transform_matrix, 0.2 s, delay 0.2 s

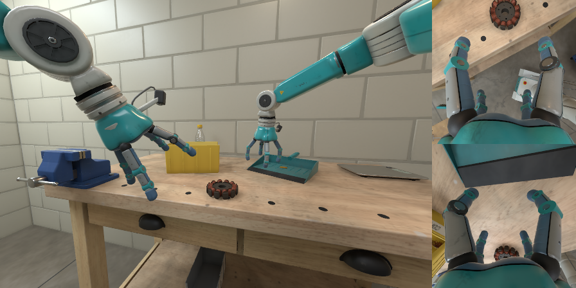R 534 -490 82, 16 -10 -98, -76 62 -19, 102, tips 0 -60 125, 56 0 125, 0 56 125, -56 0 125. L 461 -96 123, 16 -55 -82, -52 -75 41, 126, tips 0 73 123, 73 0 123, 0 -70 126, -70 0 126. Camera 156 -48 202, 85 -51 -12, -52 -86 0
right matrix: -0.627 -0.762 0.163 0.534 -0.779 0.620 -0.097 -0.490 -0.027 -0.188 -0.982 0.082; gripper: 0.102; thumb: 0.000 -0.060 0.125; index: 0.056 0.000 0.125; middle: 0.000 0.056 0.125; ring: -0.056 0.000 0.125
left matrix: 0.842 -0.515 0.158 0.461 -0.356 -0.752 -0.554 -0.096 0.404 0.411 -0.817 0.123; gripper: 0.126; thumb: 0.000 0.073 0.123; index: 0.073 0.000 0.123; middle: 0.000 -0.070 0.126; ring: -0.070 0.000 0.126

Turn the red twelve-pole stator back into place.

right matrix: -0.556 -0.828 0.080 0.522 -0.831 0.555 -0.035 -0.382 -0.015 -0.086 -0.996 0.078; gripper: 0.112; thumb: 0.000 -0.063 0.123; index: 0.063 0.000 0.123; middle: 0.000 0.063 0.123; ring: -0.063 0.000 0.123
left middle: 0.000 -0.074 0.123; ring: -0.074 0.000 0.123
